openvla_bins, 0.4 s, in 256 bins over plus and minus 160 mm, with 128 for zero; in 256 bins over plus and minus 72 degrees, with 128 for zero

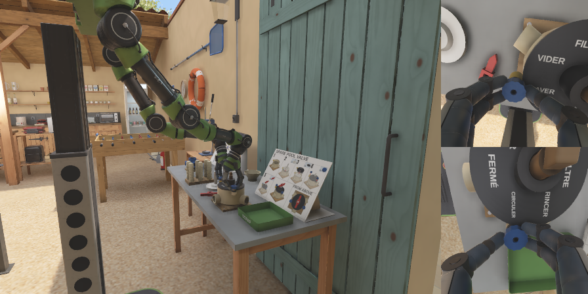R 66 197 1238, 9 97 22, 88 -18 45, 21, tips 0 -20 144, 12 18 146, -12 18 146. L 4 173 1384, -5 97 25, 42 25 -87, 21, tips 0 21 145, 12 -18 146, -12 -17 146. Base. Camera 1329, -1 -99 -17

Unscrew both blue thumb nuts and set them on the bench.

129 128 127 127 60 117 12 128 128 128 128 128 128 128 128 128 129 128 129 128 60 117 12 128 128 128 128 128 128 128 128 128 128 128 128
